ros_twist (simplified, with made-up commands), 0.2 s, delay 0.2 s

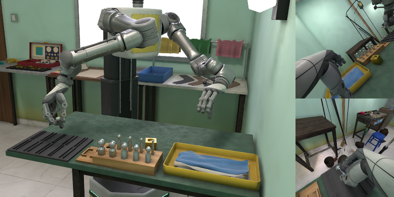R 363 -674 902, 49 1 -87, -42 -88 -25, 11, tips 17 38 134, 26 65 136, 7 66 135, -11 47 60. L 716 -213 928, 13 -48 -87, -24 84 -49, 93, tips 10 4 133, 25 -106 136, 6 -106 136, -11 -107 132. Base. Camera 1356 -1152 1303, -69 66 -28, 69 73 2

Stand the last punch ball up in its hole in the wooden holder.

right_twist: {linear: {x: 0.069, y: 0.056, z: 0.003}, angular: {x: -0.24, y: -0.53, z: 0.33}}
right_gripper: {position: 0.000}
right_thumb: {thumb_x: 0.000, thumb_y: 0.000, thumb_z: 0.000}
right_index: {index_x: 0.000, index_y: 0.000, index_z: 0.000}
right_middle: {middle_x: 0.000, middle_y: 0.000, middle_z: 0.000}
right_ring: {ring_x: 0.000, ring_y: 0.000, ring_z: 0.000}
left_twist: {linear: {x: 0.000, y: 0.000, z: 0.000}, angular: {x: 0.00, y: 0.00, z: 0.00}}
left_gripper: {position: 0.094}
left_thumb: {thumb_x: 0.000, thumb_y: 0.000, thumb_z: 0.000}
left_index: {index_x: 0.000, index_y: 0.000, index_z: 0.000}
left_middle: {middle_x: 0.000, middle_y: 0.000, middle_z: 0.000}
left_ring: {ring_x: 0.000, ring_y: 0.000, ring_z: 0.000}
cmd_vel: {linear: {x: 0.000, y: 0.000}, angular: {z: 0.00}}
